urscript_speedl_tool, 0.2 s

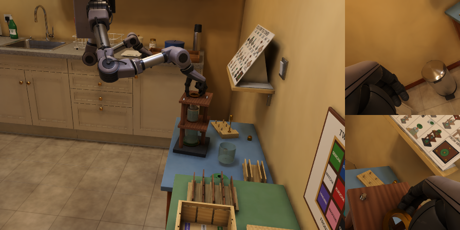R 133 489 1388, -2 100 2, 91 1 41, 53, tips 15 12 125, 24 81 126, 5 80 125, -12 43 56, -28 40 51. L -152 542 2083, 1 100 5, -99 2 -17, 31, tips 15 -24 125, 23 -70 125, 5 -69 125, -11 -40 66, -27 -37 59. Base. Camera 792, 2 40 91, 100 -5 0

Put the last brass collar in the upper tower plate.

speedl(in_tool([0.000, 0.000, 0.000, 0.00, 0.00, 0.00]), a=5) # right
rq_move(112) # right
set_thumb([0.004, -0.005, 0.000]) # right
set_index([0.000, 0.005, -0.003]) # right
set_middle([0.000, 0.005, 0.000]) # right
set_ring([0.000, 0.000, 0.000]) # right
set_little([0.000, 0.000, 0.000]) # right
speedl(in_tool([0.000, 0.000, 0.000, 0.00, 0.00, 0.00]), a=5) # left
rq_move(173) # left
set_thumb([0.000, 0.000, 0.000]) # left
set_index([0.000, 0.000, 0.000]) # left
set_middle([0.000, 0.000, 0.000]) # left
set_ring([0.000, 0.000, 0.000]) # left
set_little([0.000, 0.000, 0.000]) # left
set_base([0.000, 0.000, 0.00])
